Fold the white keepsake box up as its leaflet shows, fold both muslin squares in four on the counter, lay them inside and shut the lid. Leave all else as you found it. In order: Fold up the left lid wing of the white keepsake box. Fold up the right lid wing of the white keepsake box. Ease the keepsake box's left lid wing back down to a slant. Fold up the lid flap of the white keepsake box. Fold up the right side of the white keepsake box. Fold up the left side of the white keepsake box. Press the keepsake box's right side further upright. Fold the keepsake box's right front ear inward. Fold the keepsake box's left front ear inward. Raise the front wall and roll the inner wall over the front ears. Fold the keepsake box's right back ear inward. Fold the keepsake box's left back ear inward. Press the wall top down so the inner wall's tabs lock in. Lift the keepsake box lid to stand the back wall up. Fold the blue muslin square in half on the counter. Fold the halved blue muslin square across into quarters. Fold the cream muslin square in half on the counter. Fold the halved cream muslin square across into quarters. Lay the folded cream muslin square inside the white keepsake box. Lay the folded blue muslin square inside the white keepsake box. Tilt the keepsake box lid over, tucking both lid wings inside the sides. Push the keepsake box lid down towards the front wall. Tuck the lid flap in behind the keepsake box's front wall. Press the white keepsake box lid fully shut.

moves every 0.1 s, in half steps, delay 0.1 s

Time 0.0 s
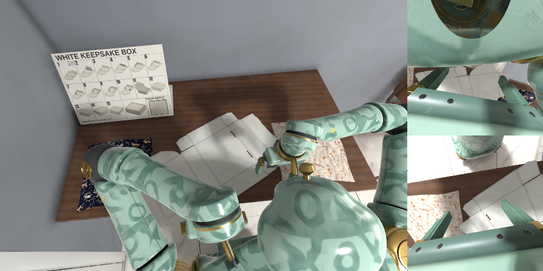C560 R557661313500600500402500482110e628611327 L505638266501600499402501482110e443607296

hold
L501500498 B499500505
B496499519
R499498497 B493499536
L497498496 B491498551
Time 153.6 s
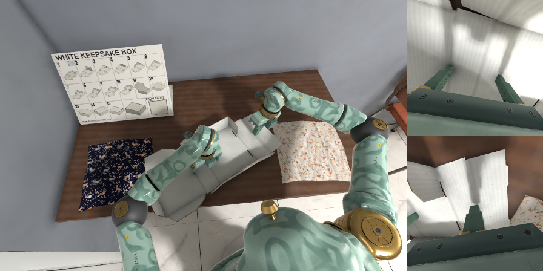C560 R552686362482598490583521552000e624636333 L499690328499600501584500554096e449643275

R533502469
R533502469
R533502469
R530500470
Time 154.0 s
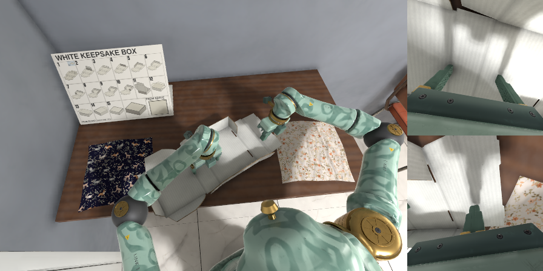C560 R559686355482598490583521552000e632635328 L499690328499600501584500554096e449643275

R531500469
R531500469
R528502465
R523502462
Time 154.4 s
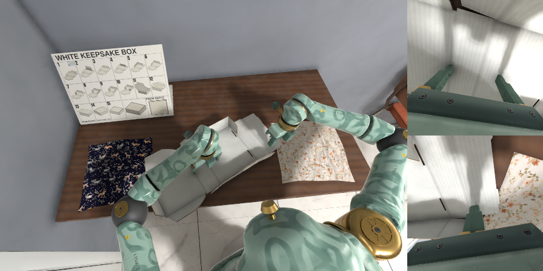C560 R566686348482598490583521552000e640635323 L499690328499600501584500554096e449643275

R521502461
R519500462
R508500462
R494502462
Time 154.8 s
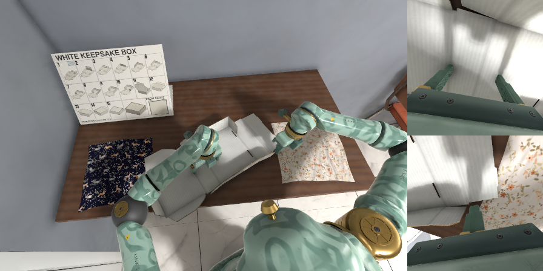C560 R570686340482598490583520552000e646634318 L499690328499600501584500554096e449643275

R481504466
R471504472
R471504481
R475502488
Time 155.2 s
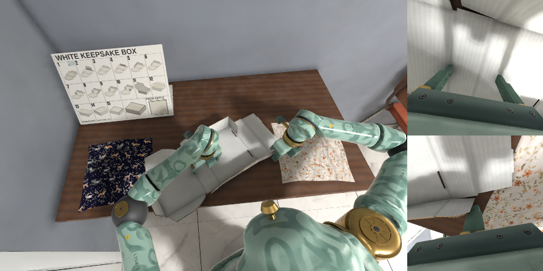C560 R566686333482598490583520552000e645635318 L499690328499600501584500554096e449643275

hold
R494502499
hold
hold
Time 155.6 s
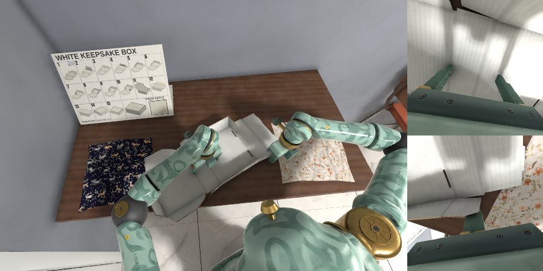C560 R564687331482598490583520552000e643636320 L499690328499600501584500554096e449643275

R497500505
R494500513
R489502517
R487502522
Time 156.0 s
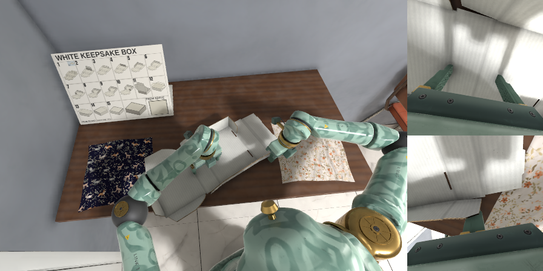C560 R563687333482598490583520552000e642636321 L499690328499600501584500554096e449643275

R488502525
R488502528
R486502524
R482502522
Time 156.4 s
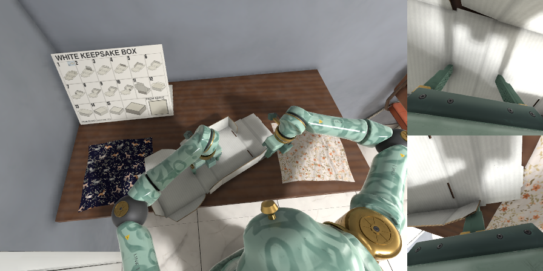C560 R560687338482598489583521552000e639636323 L499690328499600501584500554096e449643275

R480500522e481494515
R479500521
R476500517
R474502512
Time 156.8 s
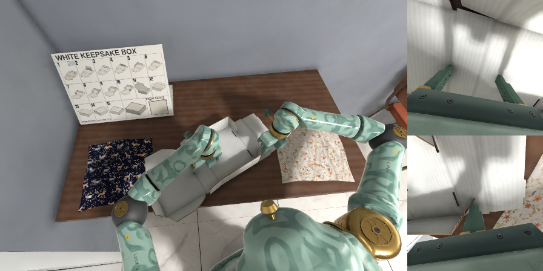C560 R556687342482598489583521552000e635636326 L499690328499600501584500554096e449643275

R472502506
R471500504
R470500501
R472500497
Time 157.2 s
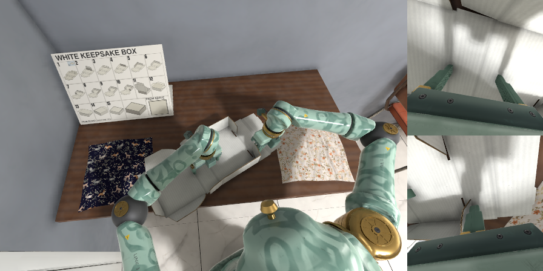C560 R551687342483598489583520552000e630636330 L499690328499600501584500554096e449643275

R474502494
R475502492
R474502489
R476500486
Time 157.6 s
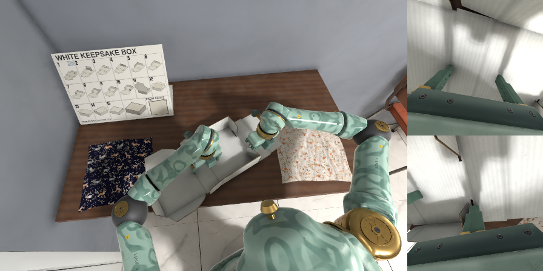C560 R545687341483598490583520552000e626637332 L499690328499600501584500554096e449643275

R480500481
R483500480
R486502478
R489502477
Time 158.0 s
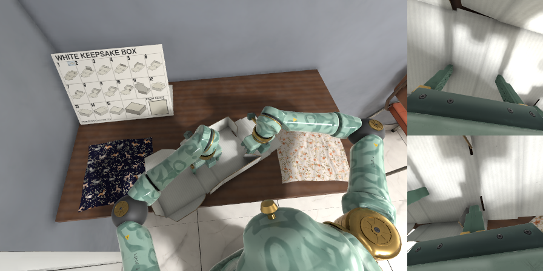C560 R541687337482598490583520552000e622638333 L499690328499600501584500554096e449643275

R494502481
R495502487
hold
R499500497
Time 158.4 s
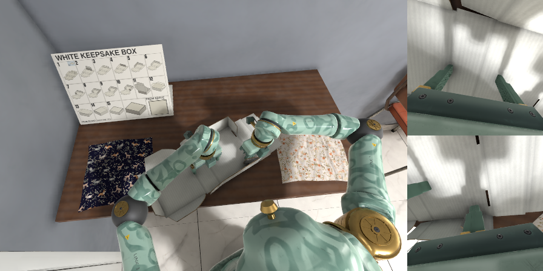C560 R540687333482598490583520552000e621638334 L499690328499600501584500554096e449643275

hold
hold
R499502502
hold
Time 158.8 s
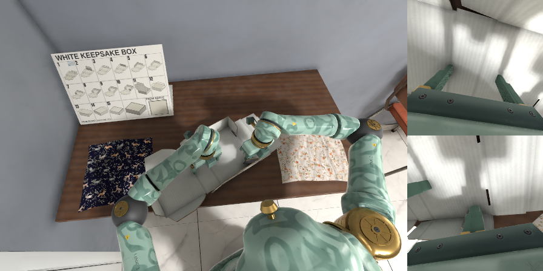C560 R540687333482598490583520552000e621638334 L499690328499600501584500554096e449643275

hold
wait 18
R500502509
R505502518
R511500528
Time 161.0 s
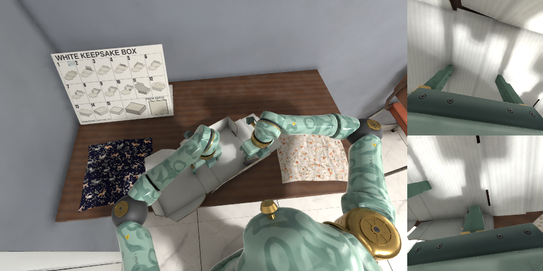C560 R540687333482598490583521552000e621638334 L499690328499600501584500554096e449643275

R517500533
R523502534
R531502528
R534500521
